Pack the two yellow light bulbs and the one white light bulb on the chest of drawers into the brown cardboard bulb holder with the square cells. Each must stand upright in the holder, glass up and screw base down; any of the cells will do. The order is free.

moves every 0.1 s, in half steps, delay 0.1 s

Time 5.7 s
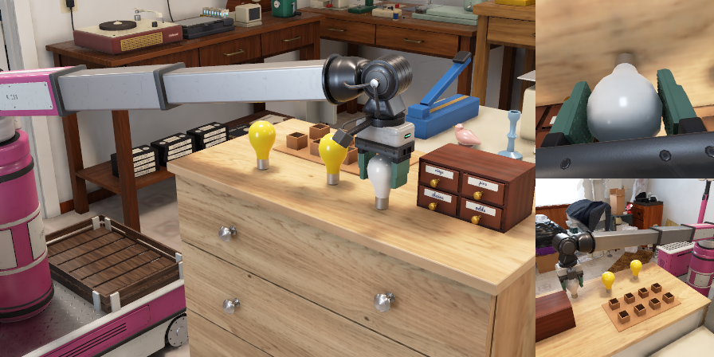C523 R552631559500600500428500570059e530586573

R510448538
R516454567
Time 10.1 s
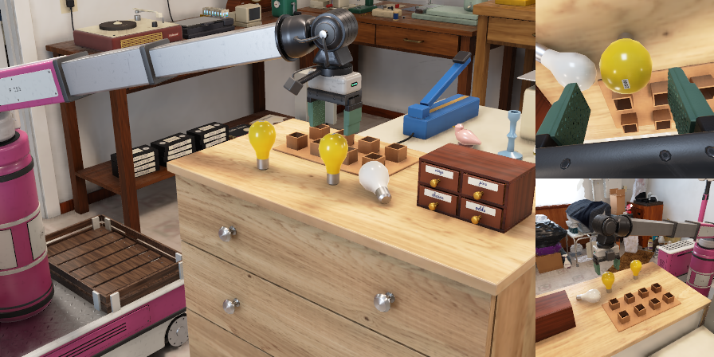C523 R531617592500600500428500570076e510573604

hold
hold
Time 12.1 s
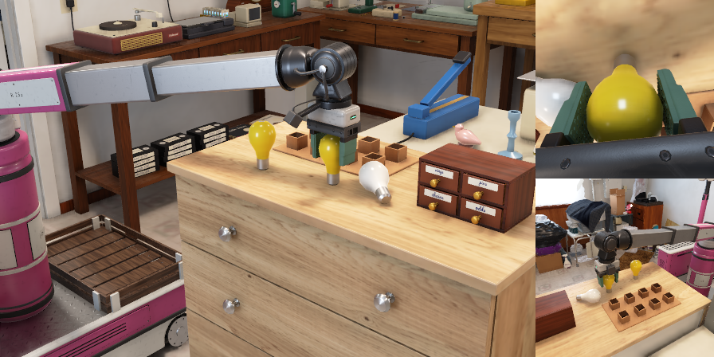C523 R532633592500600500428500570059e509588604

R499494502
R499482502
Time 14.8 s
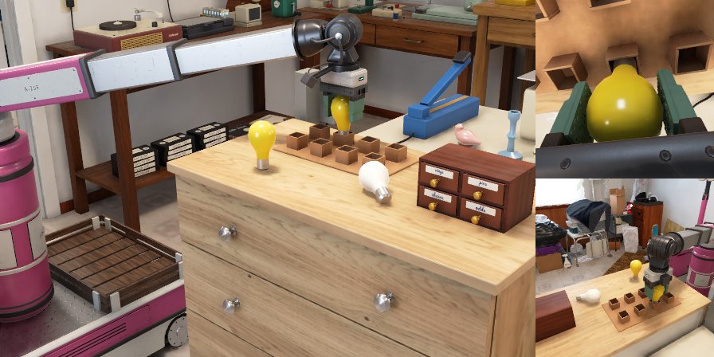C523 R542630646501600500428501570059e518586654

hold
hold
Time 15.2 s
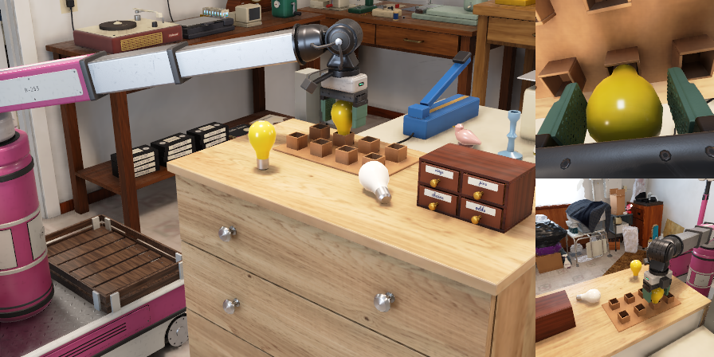C523 R542632646501600500428501570076e518587653

hold
hold
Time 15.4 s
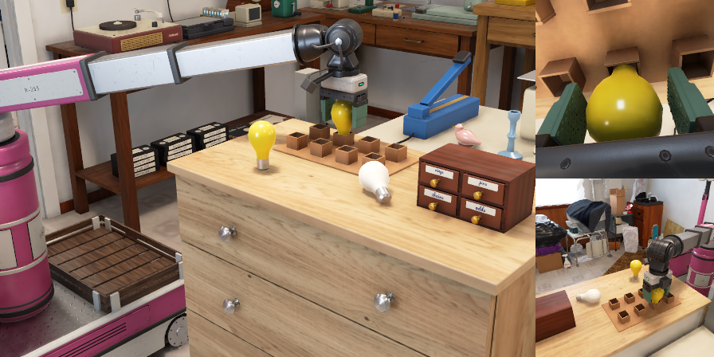C523 R542632646501600500428501570076e518587653

hold
hold
R499484502
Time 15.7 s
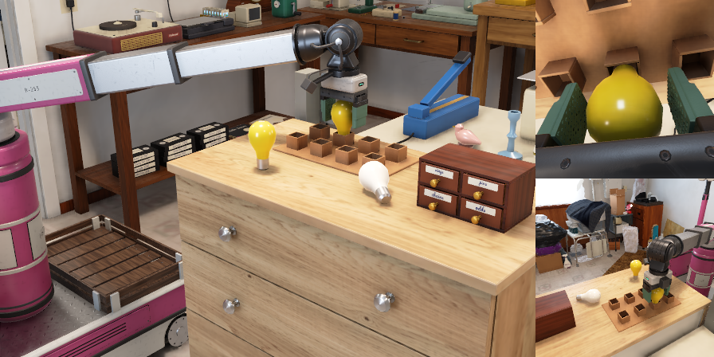C523 R542632646501600500428501570076e518587653

R498468499
R495448494498498499500
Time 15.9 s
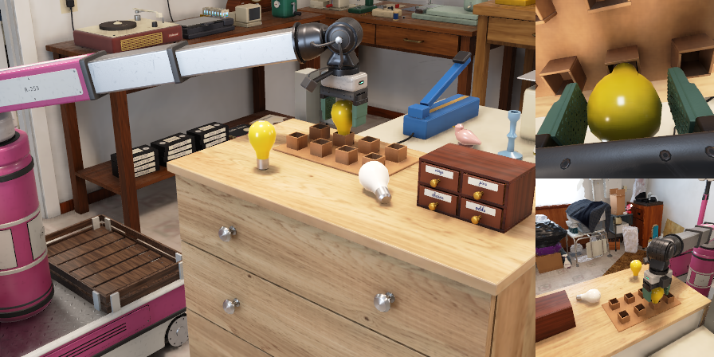C523 R542629646501600500428501570076e518584653

R491438481494494498500
R481444451487482496500
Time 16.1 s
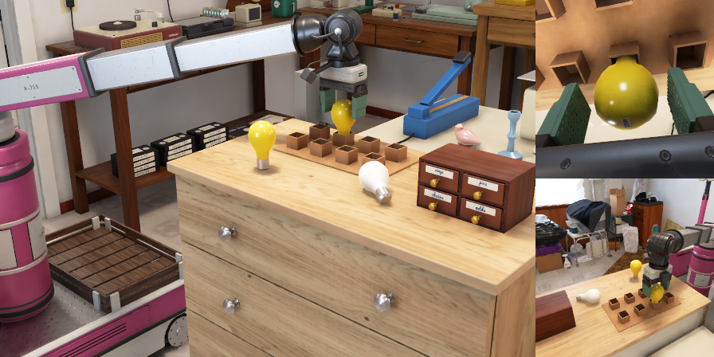C523 R542624645501600499427501569076e517581653

R476462420479468494500
R480478406473458492500
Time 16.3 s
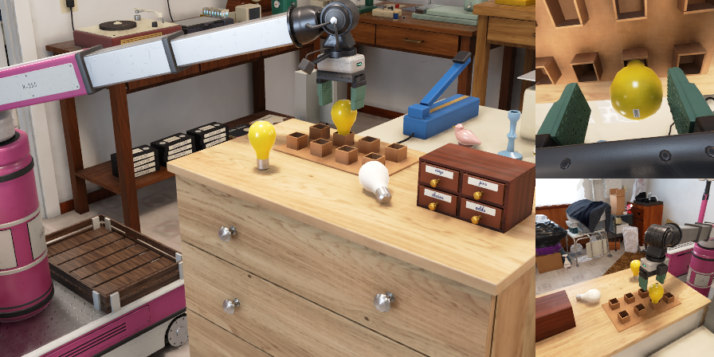C523 R539619638503600494422506562076e515576651

R488488407471456493500
R497496410468456497500
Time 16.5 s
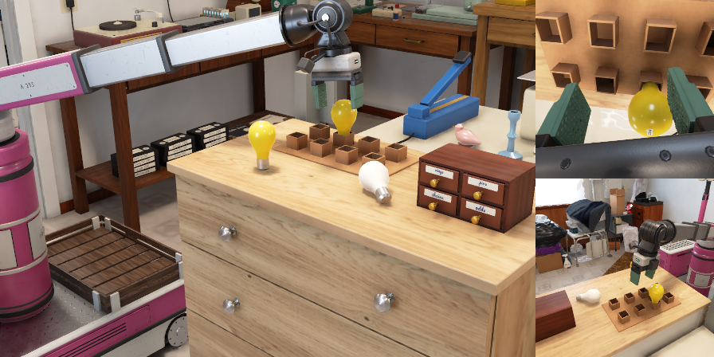C523 R537617626509598482412516544076e510575643

R504502414467456499500
R512506418464456502500
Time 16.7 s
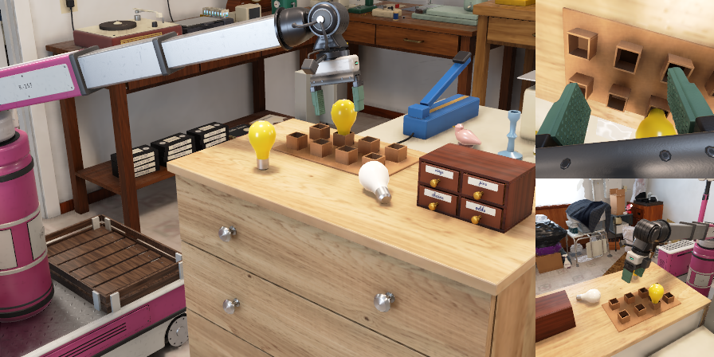C523 R538618616513595473406521527076e508576639

R516508417463458504500
R525514414463458506500
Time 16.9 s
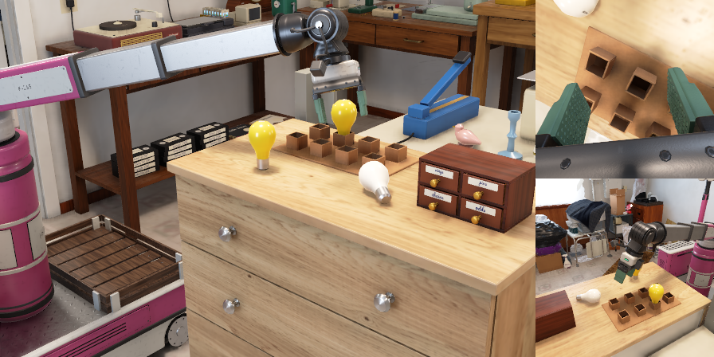C523 R540619607517591463403522509076e508579635

R532524413463460506500
R535534423467466507500
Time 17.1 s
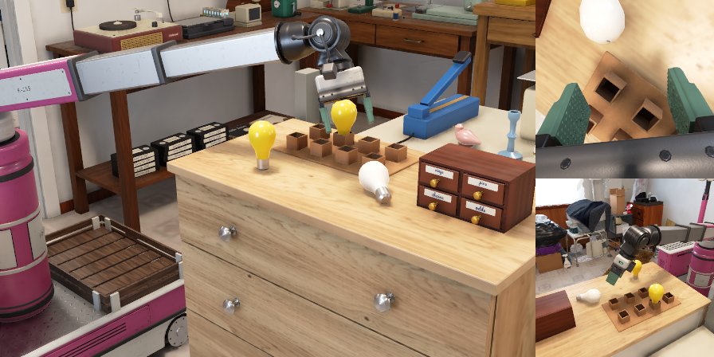C523 R542621600520587456402520495076e509581632

R534540433473474507500
R526538455484486504500
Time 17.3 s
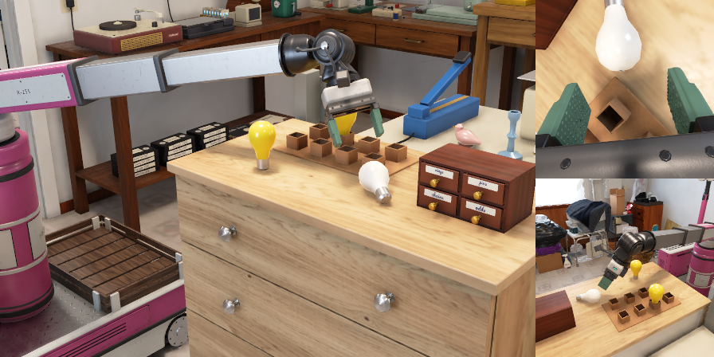C523 R546625592523583449403516482076e511587628

R513528477
R504512493
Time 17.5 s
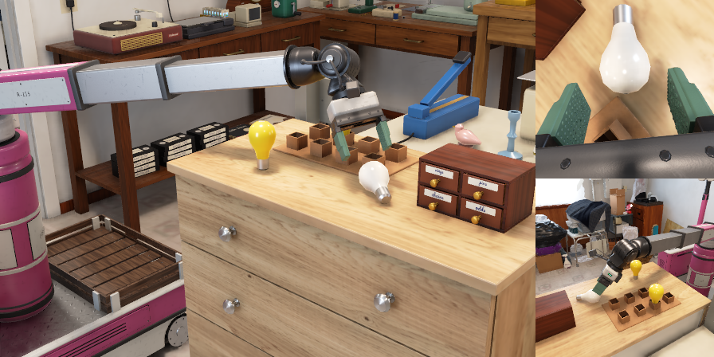C523 R548630587525581446404514477076e513593624

hold
hold
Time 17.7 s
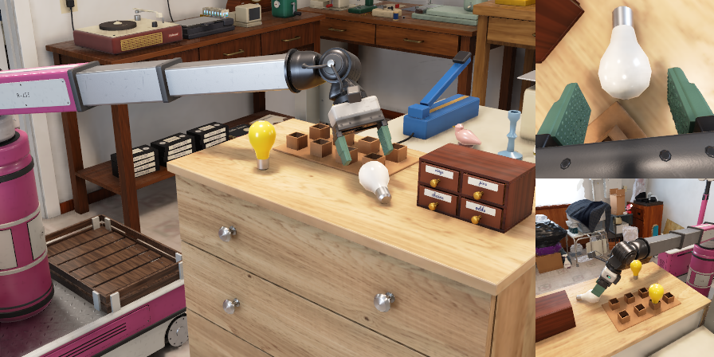C523 R549631586525580446404514477076e514594623

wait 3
R501496504
hold
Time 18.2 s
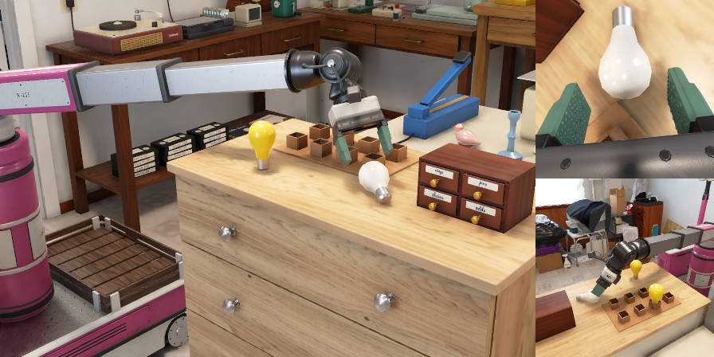C523 R549631587525581446404515478076e514594623

hold
hold
R503504497501500504500
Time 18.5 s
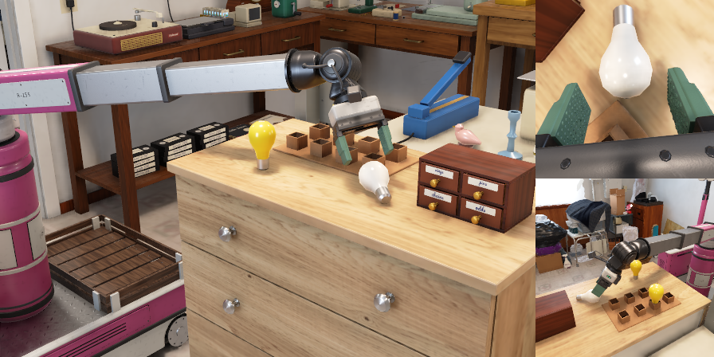C523 R549631587525581446404515478076e514594623

R507512492504502509496
R508524486506504516500
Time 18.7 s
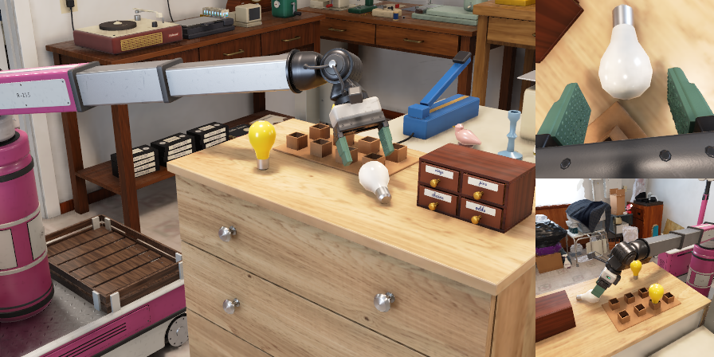C523 R549632586522582447403512478076e516595622

R508532481508506521500
R508534479507504519500
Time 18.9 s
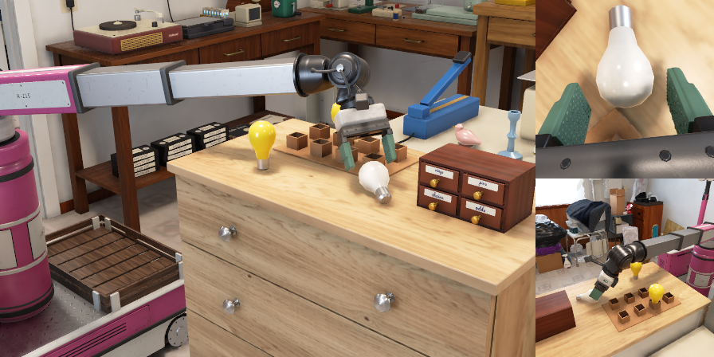C523 R550636584514585449402505480072e520597619

R506532481505502512496
R502524486503502505500
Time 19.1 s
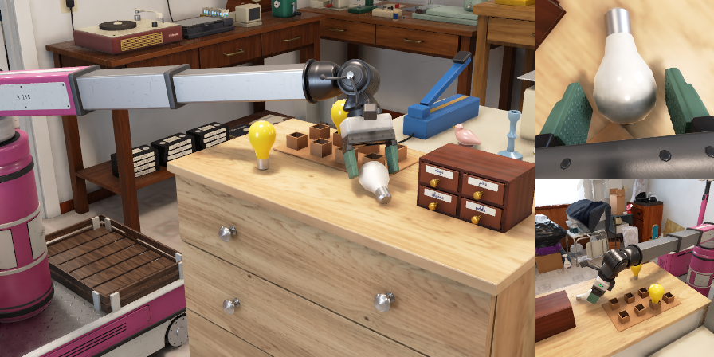C523 R551639582511586450402501481067e522598617

R501516490501502502496
R499506496
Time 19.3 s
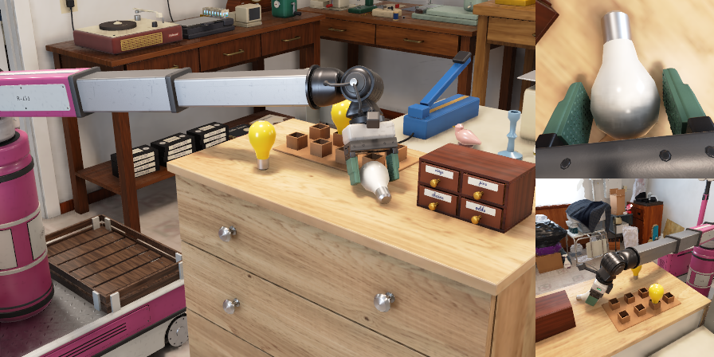C523 R551642580509587451402500482063e524601615

R500500500500500500496
R499496502
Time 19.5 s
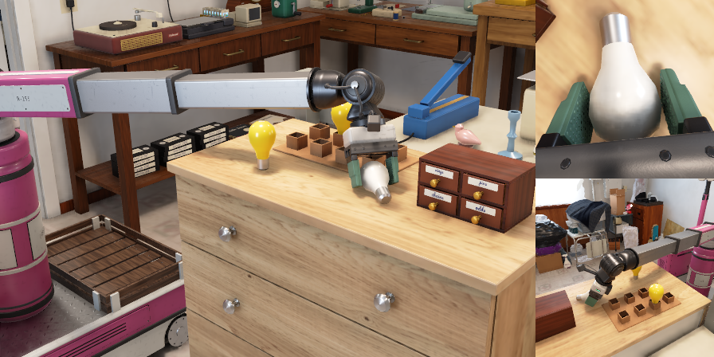C523 R551643580508587451402499482060e524602614

R499496502498500499496
hold
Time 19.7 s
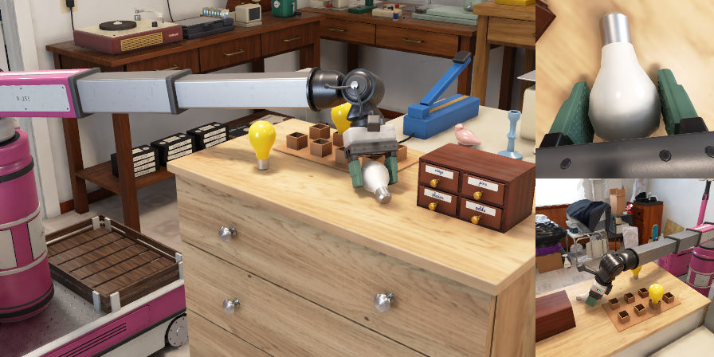C523 R551643580509587451402500482059e524602615

R499496502500500500496
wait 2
R499482502
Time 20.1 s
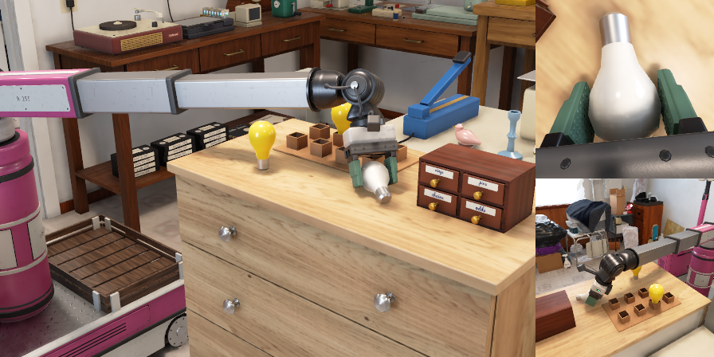C523 R551643580509587451402500482059e524602614

R499466504
R500448508509502498500
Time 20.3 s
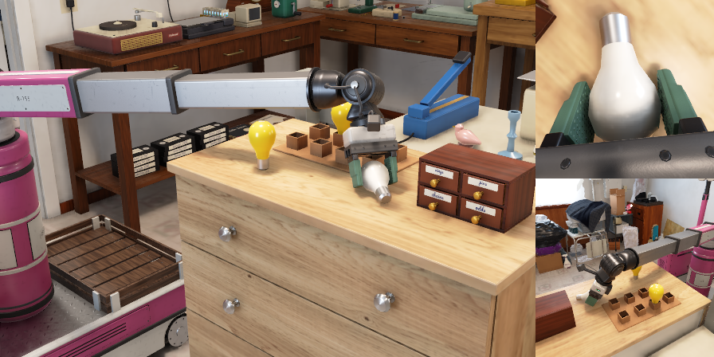C523 R551642580509587451402500482059e524601615

R500440515522504496505
R501444523537506494500
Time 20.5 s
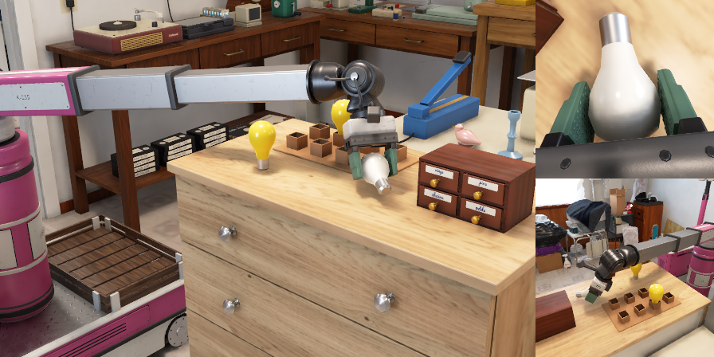C523 R551637580509588453402500482059e524596614

R504458530547508495500
R505468533554510495500
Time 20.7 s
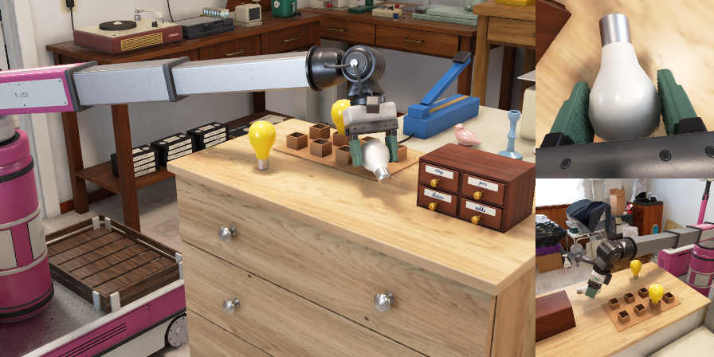C523 R551631582510593464401505485059e524589611

R504472535556512495500
R502474536557512498500
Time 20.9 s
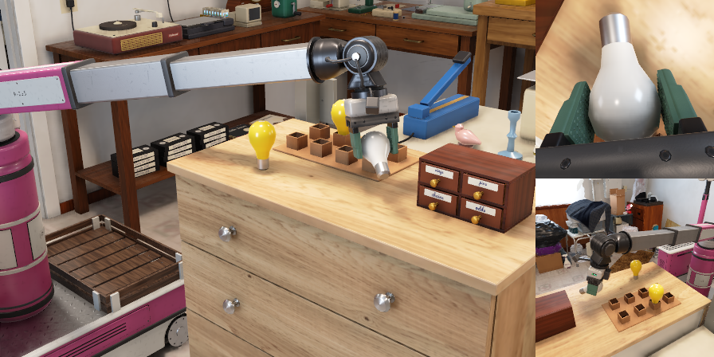C523 R552627587511599487401510491059e525582603

R502476536556510500500
R503478538556510500500
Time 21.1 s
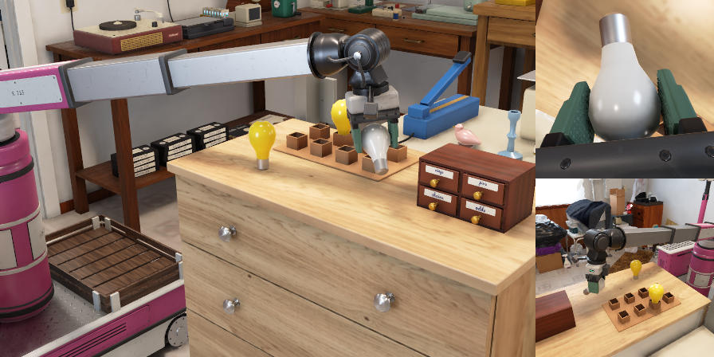C523 R552626589511599502401511496059e525581600

R503478540556510502500
R503478540556510502500
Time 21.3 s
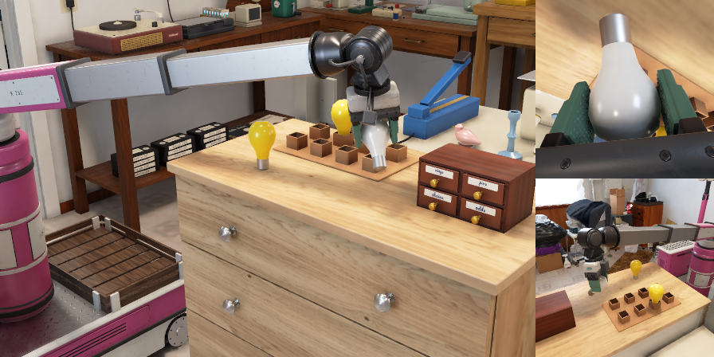C523 R553623593511597522401511502059e525580595

R504478543555510504500
R505478547557510506500
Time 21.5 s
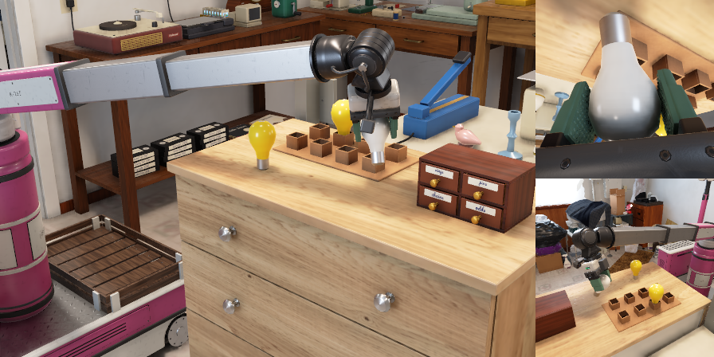C523 R553621597512591541401509508059e525581590

R504480549555508506500
R504488543539506503500
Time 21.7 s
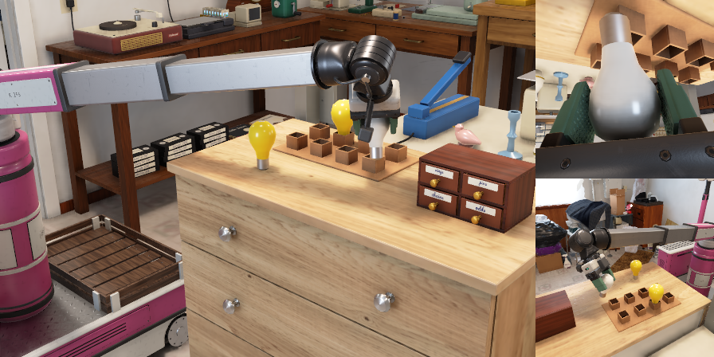C523 R554619602512581558401505513059e526583586

R504496535520504502500
R502500521508500500500
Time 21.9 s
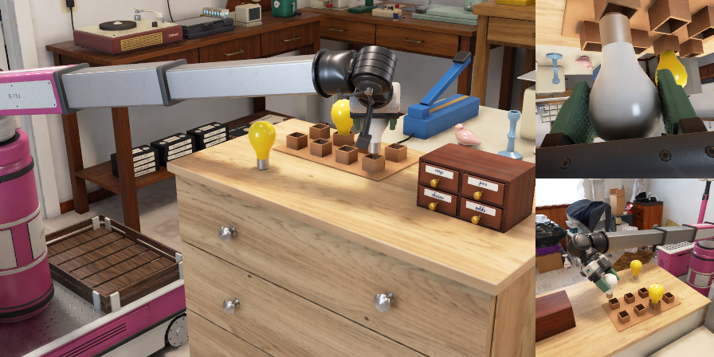C523 R554618606512571570401501516059e526587585

hold
R499496502500500500500
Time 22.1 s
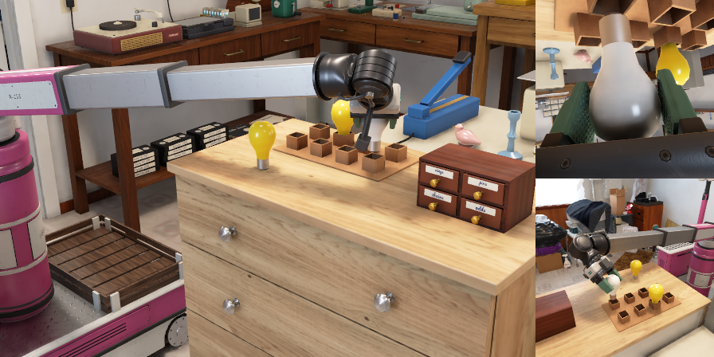C523 R555619609512568572401500517059e527588586

R499496502
R499498502
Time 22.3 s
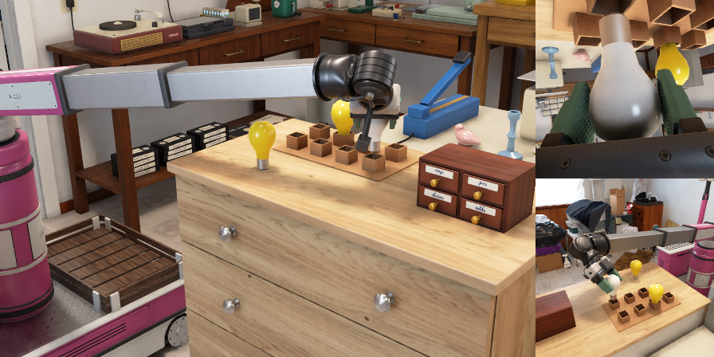C523 R555618609512568572401500517059e527588586

R499504504
R500510506
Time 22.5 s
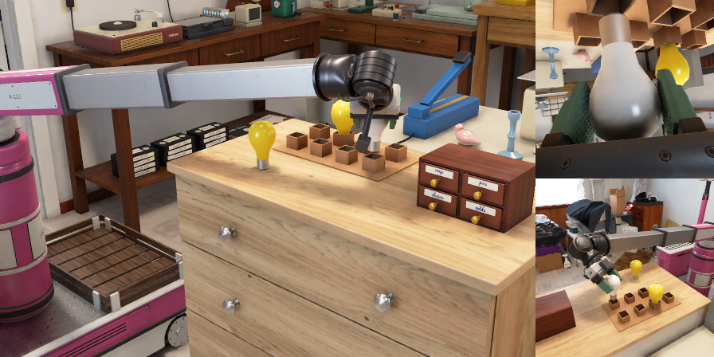C523 R555619609512568572401500517059e527588586

R500520506
R499528504
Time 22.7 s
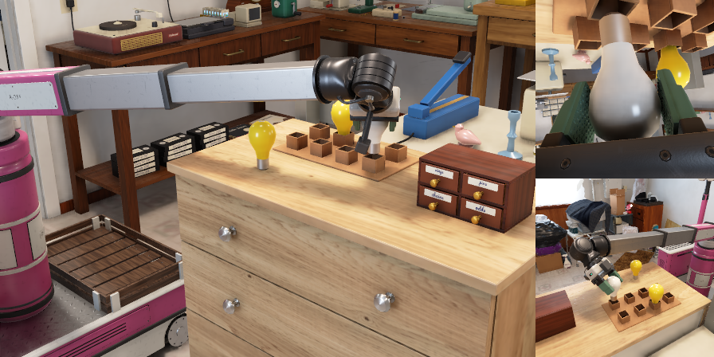C523 R555621609512568572401500517059e527589587

R499530502
R499528502
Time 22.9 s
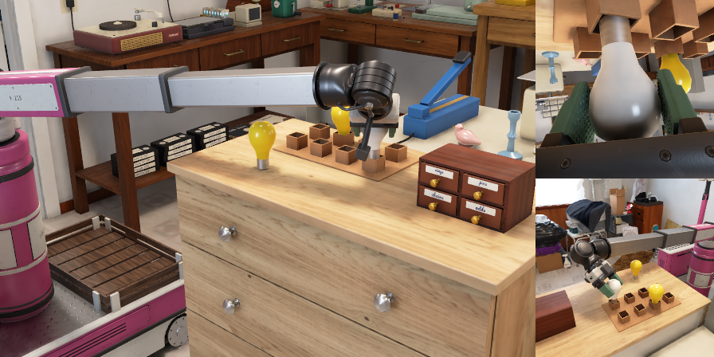C523 R554624610512568572401500517059e527593587

R499522502499500498500
R499514502499500498517
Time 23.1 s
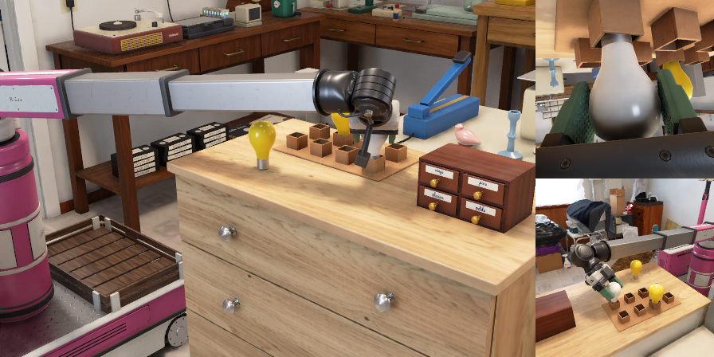C523 R555628610512568572401500517059e527596587

R499506502500500500500
hold
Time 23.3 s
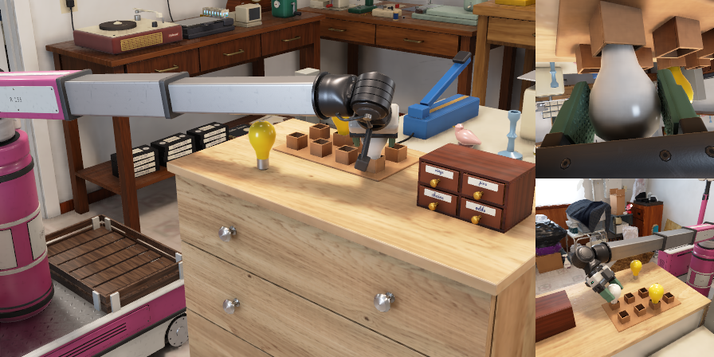C523 R555629610513568572401501517072e526598587

hold
hold
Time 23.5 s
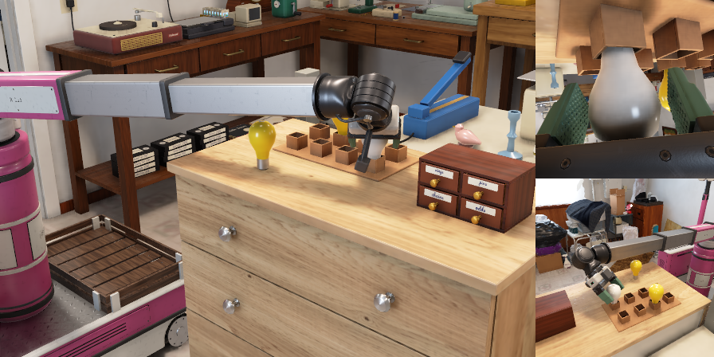C523 R555629610513568572401501517076e526598587

hold
hold
